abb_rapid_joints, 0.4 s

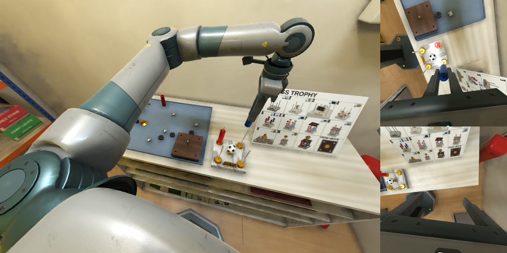R joints 119 59 -93 105 -70 106 -131, 527 -372 355, 0 0 -100, 0 -100 0, 128. L joints 98 15 -83 98 -81 98 1, 559 -13 251, 0 0 -100, 99 11 0, 24. Torso joints 678. Head 28 49. Camera 125 34 601, 58 31 -75, 47 -88 0
T_ROB_R: MoveAbsJ [118.6,59.2,-93.3,105.4,-69.8,106.4,-131.3], vmax, fine, tool0;
T_ROB_R: g_MoveTo 128.0;
T_ROB_L: MoveAbsJ [98.3,14.5,-82.6,97.6,-80.9,98.2,0.6], vmax, fine, tool0;
T_ROB_L: g_MoveTo 24.5;
Set_torso [678.4];
Set_head [27.8,48.7];

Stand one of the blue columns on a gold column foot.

T_ROB_L: MoveAbsJ [97.6,13.9,-83.2,97.3,-81.8,97.6,0.8], vmax, fine, tool0;
T_ROB_L: g_MoveTo 0.0;
